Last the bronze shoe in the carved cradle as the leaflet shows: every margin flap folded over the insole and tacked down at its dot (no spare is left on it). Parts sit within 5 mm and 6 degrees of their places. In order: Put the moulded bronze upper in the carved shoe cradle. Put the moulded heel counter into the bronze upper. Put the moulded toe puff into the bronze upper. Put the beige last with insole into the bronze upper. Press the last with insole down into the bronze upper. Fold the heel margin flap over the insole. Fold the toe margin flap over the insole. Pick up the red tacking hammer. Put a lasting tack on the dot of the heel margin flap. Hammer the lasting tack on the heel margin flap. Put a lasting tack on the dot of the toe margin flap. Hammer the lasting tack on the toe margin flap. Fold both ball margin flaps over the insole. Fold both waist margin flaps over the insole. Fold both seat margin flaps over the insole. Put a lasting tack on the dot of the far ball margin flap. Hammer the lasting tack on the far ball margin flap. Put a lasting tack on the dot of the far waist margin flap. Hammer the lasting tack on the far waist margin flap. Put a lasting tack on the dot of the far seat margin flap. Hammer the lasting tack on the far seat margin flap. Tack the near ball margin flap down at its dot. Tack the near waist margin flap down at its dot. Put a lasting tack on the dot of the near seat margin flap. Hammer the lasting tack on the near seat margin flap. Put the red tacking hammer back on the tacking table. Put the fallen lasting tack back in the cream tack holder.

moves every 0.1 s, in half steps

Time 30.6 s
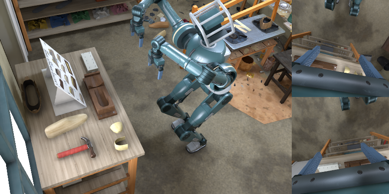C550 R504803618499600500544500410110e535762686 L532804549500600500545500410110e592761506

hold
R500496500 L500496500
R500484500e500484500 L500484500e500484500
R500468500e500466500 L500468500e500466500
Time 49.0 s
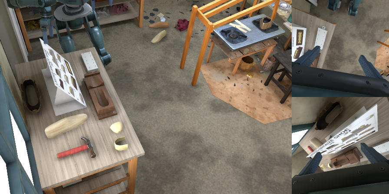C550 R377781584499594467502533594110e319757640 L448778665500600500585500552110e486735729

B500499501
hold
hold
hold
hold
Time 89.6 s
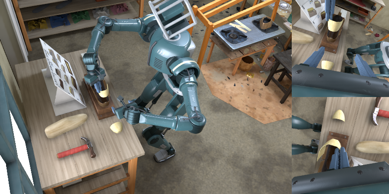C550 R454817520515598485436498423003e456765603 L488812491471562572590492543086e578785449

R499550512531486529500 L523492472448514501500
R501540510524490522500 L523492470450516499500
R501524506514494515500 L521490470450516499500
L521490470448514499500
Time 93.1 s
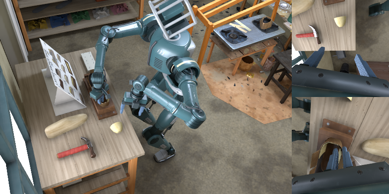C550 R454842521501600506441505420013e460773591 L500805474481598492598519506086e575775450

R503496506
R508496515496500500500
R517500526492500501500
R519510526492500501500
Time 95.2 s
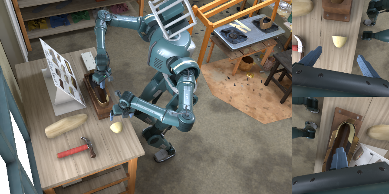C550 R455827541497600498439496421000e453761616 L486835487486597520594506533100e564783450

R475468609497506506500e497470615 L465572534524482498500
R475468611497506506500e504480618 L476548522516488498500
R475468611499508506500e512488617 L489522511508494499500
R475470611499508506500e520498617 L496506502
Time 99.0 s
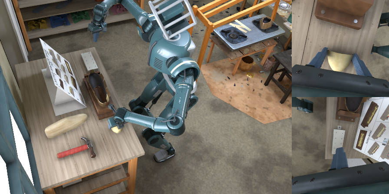C550 R438805616481598492430481432000e475768688 L480865494486594531591500542071e556795452

hold
R498494484490500497522 L500492500
R497488466479498492500e500490496 L498478500
R494480444468496485500e493492493 L494456505504498500500
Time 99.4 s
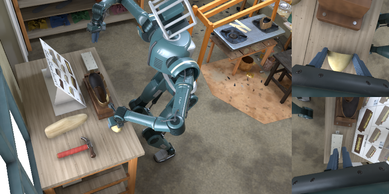C550 R438803610485597481429477433016e475767688 L480861495485594531591500542070e556794451

R495474426458496480500e487500487 L489436511510498503500
R492470418452496479500e487502487 L473422527525500510500
R492466416450496479500 L458412542538500514500
R492466414449496477500 L449406551546500518500e492494501
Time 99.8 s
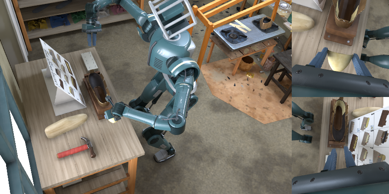C550 R436796592502585448427466441022e472767685 L473844502478584550590498543070e556792451

R492466416449496477500 L443402554550500521500
R490462419450498479500 L441396554550500521500
R490462419450498479500 L443396554550500521500
R490462421450496479500 L445394554550500521500
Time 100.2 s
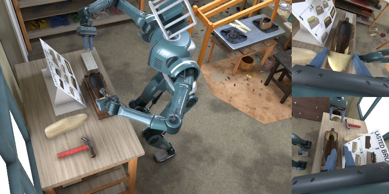C550 R434788574516558420422458454022e467770680 L460821514467554577591497542070e551793452

R490462421450496479500 L445394552552500521500
R491460425450496479500e470526465 L445394550552500521500
R491462429452496479500 L444396548550498521500
R493470446462498484500 L446404546550498519500
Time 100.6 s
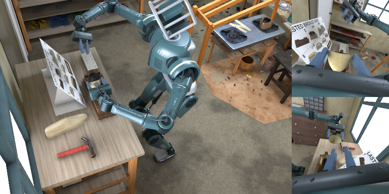C550 R432780558526523406416457467022e460776672 L447797525461515591591495541070e542800457

R494480464475498488500 L446410546552500519500
R496488482487500493500 L448418545552500521500
R500498496496500498500 L448428543550498521500e442554560
L448438541550498521500e439556572
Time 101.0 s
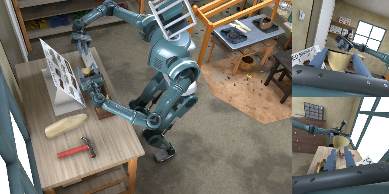C550 R432778555527513405415457470022e458780669 L435780534461474588592494539070e529811468

L452448539548498519500e440558584
L461466530540498514500e453546575
L474478521527498511500
L487490509515500507500
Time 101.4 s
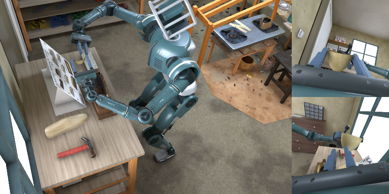C550 R432778555527513405415457470022e458780669 L428773540465448578592494538070e518821483

L496498502504500502500
hold
hold
R501498490502500500500
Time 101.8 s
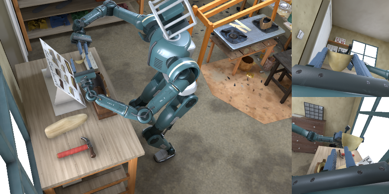C550 R432778554527514405415457470022e458780669 L428773540465447577592494538070e518821485

R502498480
R503498468504502500500
R504500461
R507500467504502500500
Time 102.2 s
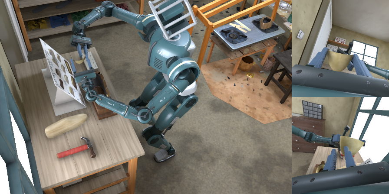C550 R432777547526516405415458469022e456778664 L428773540465447577592494538070e518821485

R506502477
R503502488500500500500
R501502494
hold
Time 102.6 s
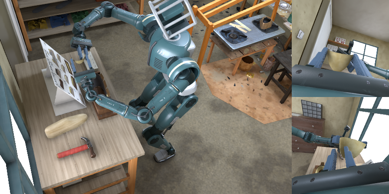C550 R433778545526516405414458469022e455778662 L428773540465447577592494538070e518821485

hold
R500500500500500500478
hold
hold
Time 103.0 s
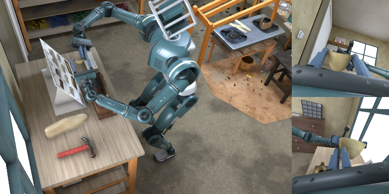C550 R433778545526516405414458469004e455778662 L428773540465447578592494538070e518821485

hold
hold
hold
L500500500500500500524
hold
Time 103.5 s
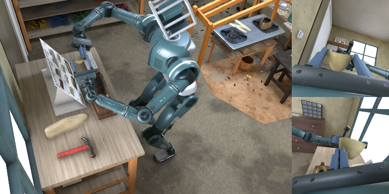C550 R433778545526516405414458469002e455778662 L428773540465447578593494538078e518821485

hold
hold
hold
hold
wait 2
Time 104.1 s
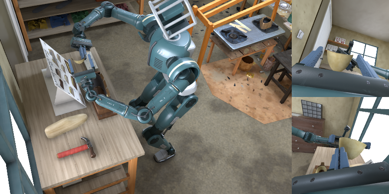C550 R433778545526516405414458469002e455778662 L428773540465447578592494538095e518821485

L503506492
L512516475
R500502500 L522530454498500500500
R502504502502500502500 L534542436492500499500
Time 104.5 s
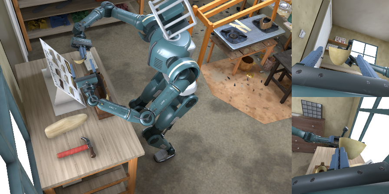C550 R433778545526517405414458469002e455778662 L431778533465449578592495538095e521823482

R505518510513498505500 L546544435478500496500
R510540523527498511500 L555534446459500494500
R513558535538498518500 L558528458449502493500
R514568543546498522500e516450515 L560526460443502492500
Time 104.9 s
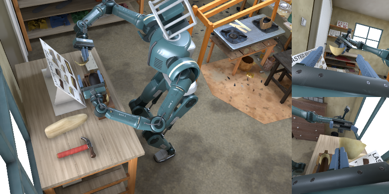C550 R435788550524540412419458459002e456773665 L443785521463477590592502538095e534817467

R514574545551496523500e515446509 L560526460441502492500
R517574549553496525500 L562526458441502492500
R517574549553496525500 L560526456441502490500
R515572551551496523500 L560526454441502490500
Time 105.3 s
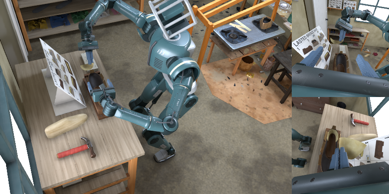C550 R439804561515574435428463441002e459763666 L457791511464522591593512534095e547801455

R513570551551496523500 L562526452441502492500
R513570551553498523500 L562526452441500492500
R513568551553498523500e503458468 L561526450441500490500
R513566553551496523500e504454461 L563524448441502490500
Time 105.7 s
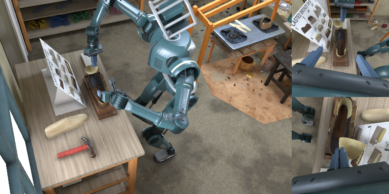C550 R442820572501595469434477428002e460755661 L471797500467562571594519527095e557790451

R511556547544496520500e498470462 L563522446441502490500
R507538533532498515500e491496473 L563522444441502492500
R506524520519498510500e492506485 L561522444441502492500
L563520444441500490500
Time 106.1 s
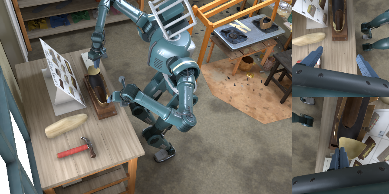C550 R443828579491599490437486423002e459752655 L485802487473589537596522516095e565783449

L563518444443500490500
L563514442443502490500e532482499
L553512449449500491500
L540508462461500494500
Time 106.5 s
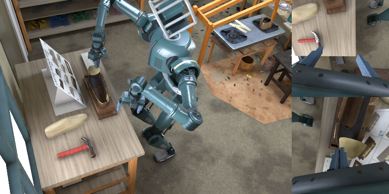C550 R443827579491599490437486423002e459751655 L498805476479598498598521507095e572779449

R500502500 L524506478478500496500
L509502491
L502500498498500498500
hold
